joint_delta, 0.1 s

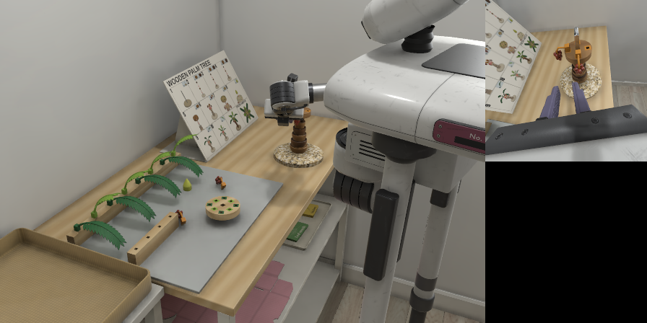R joints 92 106 -83 130 -125 91 98, 659 -300 183, 42 -66 -62, -85 -53 -1, 24. Torso joints 560. Base. Camera -159 865 774, 57 -68 -46, -76 -64 -1

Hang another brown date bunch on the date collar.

R468483497532527484494507 B500500500
